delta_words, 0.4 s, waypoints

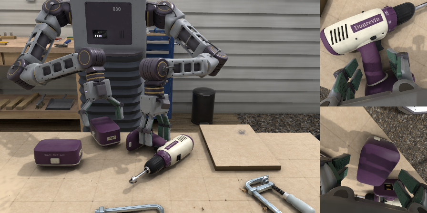R -194 424 942, 19 93 -31, 86 0 50, 112. L -10 448 873, 3 98 -21, -70 -13 -71, 74. Camera 1324, 1 36 93, 100 -2 0

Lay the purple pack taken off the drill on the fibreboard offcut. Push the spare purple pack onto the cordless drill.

R left 27 up 45 near 29 tipaway 1 ccw 12 tipleft 2 L left 2 up 45 away 2 cw 1 tipright 1
